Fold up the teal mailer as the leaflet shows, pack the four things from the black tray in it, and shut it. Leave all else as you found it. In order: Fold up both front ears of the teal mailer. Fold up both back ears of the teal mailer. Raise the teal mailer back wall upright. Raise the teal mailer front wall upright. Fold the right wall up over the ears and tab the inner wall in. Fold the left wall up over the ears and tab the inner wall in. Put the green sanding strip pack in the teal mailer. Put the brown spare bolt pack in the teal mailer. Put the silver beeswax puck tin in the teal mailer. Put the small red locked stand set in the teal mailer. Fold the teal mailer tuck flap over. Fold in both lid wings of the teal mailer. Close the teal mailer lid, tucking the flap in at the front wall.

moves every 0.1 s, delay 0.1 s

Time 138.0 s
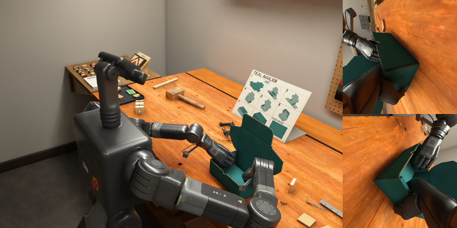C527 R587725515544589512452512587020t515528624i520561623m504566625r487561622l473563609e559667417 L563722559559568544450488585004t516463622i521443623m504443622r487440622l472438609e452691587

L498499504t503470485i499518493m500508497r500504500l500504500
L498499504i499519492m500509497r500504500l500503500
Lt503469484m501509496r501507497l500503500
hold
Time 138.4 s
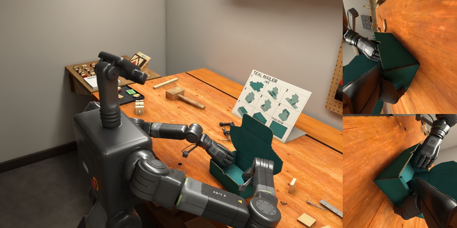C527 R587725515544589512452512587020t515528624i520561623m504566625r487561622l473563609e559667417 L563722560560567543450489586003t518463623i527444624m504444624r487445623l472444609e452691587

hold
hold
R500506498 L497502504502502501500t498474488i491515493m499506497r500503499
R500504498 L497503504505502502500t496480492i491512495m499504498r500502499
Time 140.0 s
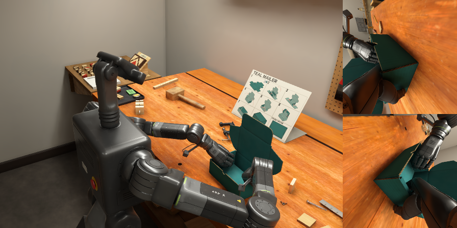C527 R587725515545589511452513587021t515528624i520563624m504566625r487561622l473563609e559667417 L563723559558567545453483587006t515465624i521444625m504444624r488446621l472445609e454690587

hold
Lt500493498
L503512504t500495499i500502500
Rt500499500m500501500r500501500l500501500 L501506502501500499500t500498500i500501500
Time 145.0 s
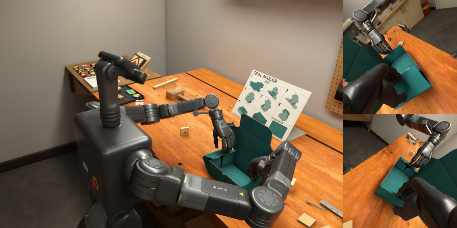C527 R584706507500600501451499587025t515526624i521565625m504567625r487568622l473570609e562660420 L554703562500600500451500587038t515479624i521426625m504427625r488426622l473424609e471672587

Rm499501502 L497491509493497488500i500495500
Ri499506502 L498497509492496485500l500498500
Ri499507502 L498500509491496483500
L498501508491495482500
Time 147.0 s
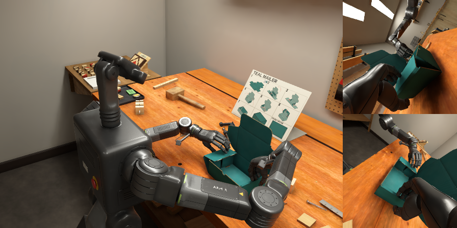C527 R584706507500600501451499587027t515526624i521568626m504568625r487568622l473570609e562660420 L557713567570567475461564566063t515492624i521414625m504415625r488414622l472412609e443704578

R499508499 L509493483506500504500
L509492484506500503500i501502500
L507493487505500503500
Ri500506501 L506493488505500502500
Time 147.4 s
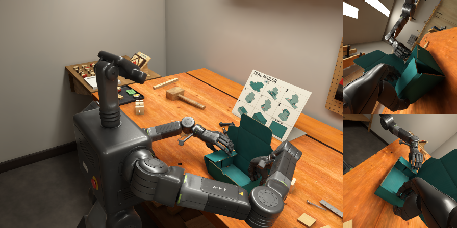C527 R585706507500600501452499587027t515526624i521568625m504568625r487568622l473570609e562660420 L560711561567572480458558570063t515492624i521415625m504415625r488414622l472412609e446701580

Rm500500501 L506494488505500502500i500499500
L507495487505500502500i500499500
L506498488507500504500
L505503491512501507500t499498500
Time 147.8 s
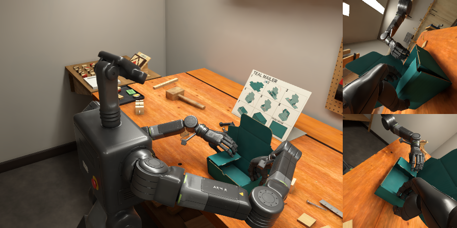C527 R584706507500600501451499587027t515526624i521568625m504568625r487568622l473570609e562660420 L562710557564575484457553573064t515493624i521415625m504415625r488414622l472412609e448700581

L503507493516501509500
L503509495518500510500t500497501e515481510
Ri500505501m500499500 L502507496515500508500
Lt501497501
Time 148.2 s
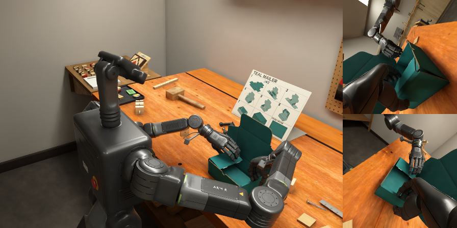C527 R584706507500600501451499587027t515526624i521568625m504568625r487568622l473570609e562660420 L564713555554584501452530582063t514492624i521415625m504415625r488414622l472412609e454693584

hold
L499500500500500500500t501500500i500501500r500501500l500502500
Lt501496499i500503500m500501500r500506500l500506500
Lt501492499i500506500m500503500
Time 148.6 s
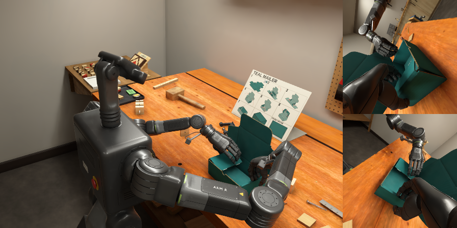C527 R584706507500600501451499587027t515526624i521568625m504567625r487568622l473570609e562660420 L564713555552585504451525584062t515491625i521414625m504415625r488415622l472413609e455692585

Lt501490499
Lt501493500i500505500m500504500r500502500l500502500
Ri500505502 L501499499i500504500m500504500r500505500l500504500
Lt500497500l500505500
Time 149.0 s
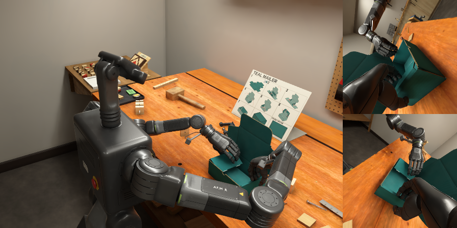C527 R584706507500600501451499587026t515526624i521568625m504567625r487568622l473570609e562660420 L564713555552585505451525583053t515487624i521419625m504418625r488420622l472419609e455692585

Lt500498500i500502500
Lt500499500i500499500
Rm500501500 Li500499500
Ri500505501 Lt500499500
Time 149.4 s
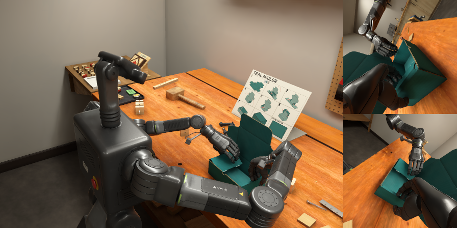C527 R584706507500600501452499587026t515526624i521567626m504567625r487568622l473570609e562660420 L564713555552585504451525583052t515488624i521421625m504421625r488425622l472423609e455692584

Lm500499500
L500500499t500499500
L500501499503499500500t501489499i500505500m500502500
L500504498507499499500t502475496i500512498m500506499
L499505498512499498500t503461490i499519496m500510498
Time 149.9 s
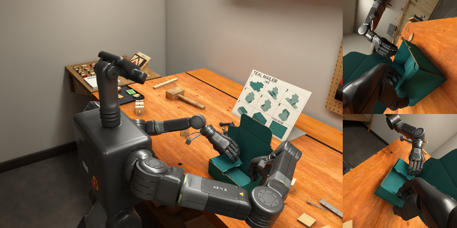C527 R584706507500600501452499587027t515526624i521567626m504568625r487568622l473570609e562660420 L564713555552585505451525584052t515488624i521421625m504420625r488425622l472423609e455692584

Ri500505500 L499506497513499497500t504461489i499517496m500509498
Ri500508501 L499506495514499495500t505465488i500515497m501511498r500503500l500502500
Ri500504500 L498507498513499495500t502487496i500509498m500508499r500509500l500508500
Ri500497500 L496506501513499494500t499505503i500506500m500505500r500512500l500511500
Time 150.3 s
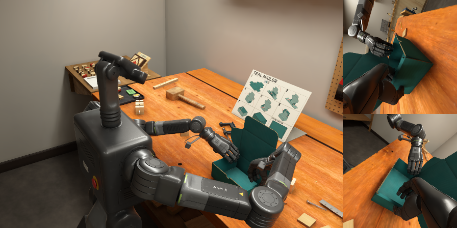C527 R585709506500600500451500587029t515526625i521571626m504568625r487568622l473570609e561661420 L564716555554582520450512586007t516456618i520437623m504432623r488425622l472424609e455692585

Ri500496499 L495506502512499494500t499510505i500503501m500501502r500510500l500510500
L495508504512499495500t499510504i500501501r500507500l500507500
Ri500498500 L495509505512500497500t500504502i500501501m500501502r500505500l500505500
L496509505513500498500t500503501i500500501l500504500
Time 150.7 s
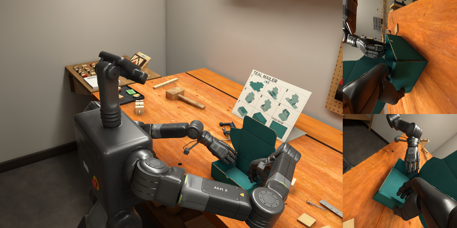C527 R585709506500600500452500587027t515526624i521568625m504568625r487568622l473570609e561660420 L563719556560572535449500586014t515466623i521438624m504436624r488438622l472436609e452695584

L496509505513500500500t500508502i500494501m500496501r500492500l501493500
L496508505511500501500t500513501i501487500m500490500l500487500
Rm500499500 L496504505507500502500i501487500r500491500
Li500490500r500493500l500493500
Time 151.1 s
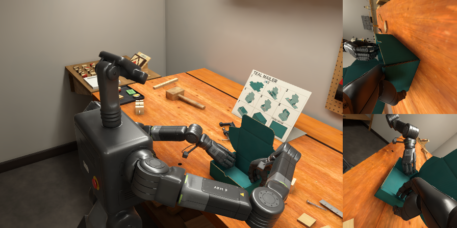C527 R585708506500600500451500587027t515526624i521568626m504568625r487568622l473570609e562660420 L562721558559567545450487585031t515475624i521429625m504430625r488433622l472429610e452695584

L500499500499500499500
Ri500499499
Li500501499
Rm500498499 Li500503499
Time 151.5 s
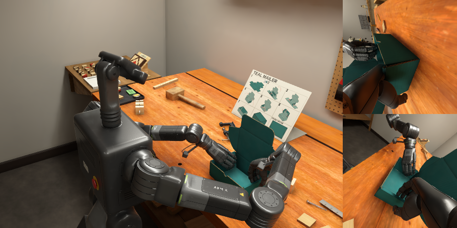C527 R585709506500600500451500587027t515526624i521568626m504568626r487568622l473570609e561660420 L562721558559567545449487585040t515479624i521421625m504427625r488427622l472425610e452695584

Li500504500
L498500501501500500500i500504500
L497503503503501501500i500505500
L497506505504501501500i500505500
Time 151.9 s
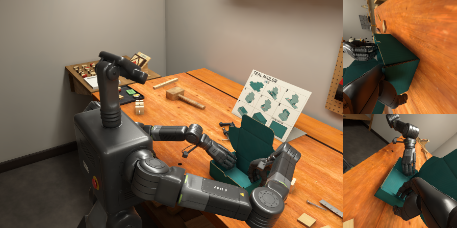C527 R584709506500600500451500587027t515526624i521567625m504568625r487568622l473570609e561660420 L562721558559567545450487585040t515479624i521423625m504427625r488427622l472425610e452695584

L498509505i500505500
Ri500499500 L499512505502500500500i500505500
L499514505
Rm500497499 L500514506
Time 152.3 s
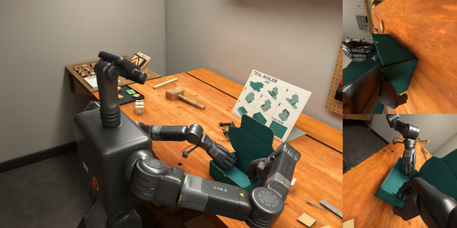C527 R584708506500600500451500587028t515526624i521568625m504569625r487568622l473570609e562660420 L562722558558567547450484585037t515479624i521428625m504427625r488427622l472425610e453694584

Ri500498500
Rm500496499 L499512506i501501500
Li501500500
Ri500497500
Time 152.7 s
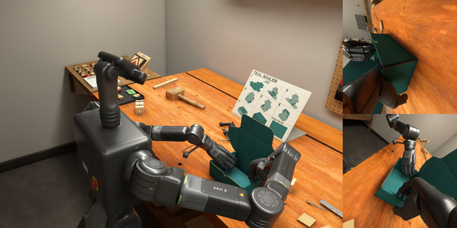C527 R584708506500600500451500587027t515526624i521568626m504568625r487568622l473570609e562660420 L562723558557568547450483585037t515479624i521429625m504427625r488427622l472425610e454694583

Lt500499500i500501500m500501500r500502500
R500503500 L498509506501501497500t500496500i499500500m500505500r500506500l500504500
R500506500m500496499 L497507506500501496500
R500507500m500496499 L497505506499501496500t500496500m500505500r500506500
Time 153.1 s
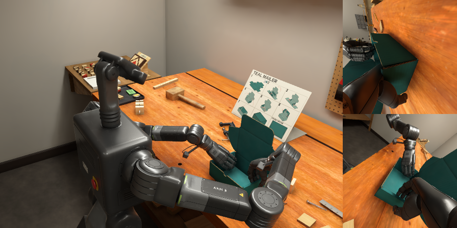C527 R584709506500600500451500587027t515526624i521567626m504568625r487568622l473570609e561661420 L562722558557568547450484585033t515477624i521428625m504431625r488432622l472428610e453695583

L497503506498501495500t500496500m500505500r500506500l500505500
Ri499498499 L496502506497502494500m500505500r500506500l500505500
L496502507496502494500t500497500m500500499r500506500l500506499
Rm501496500 L496501507t500496500m500499499r500506500l500506499
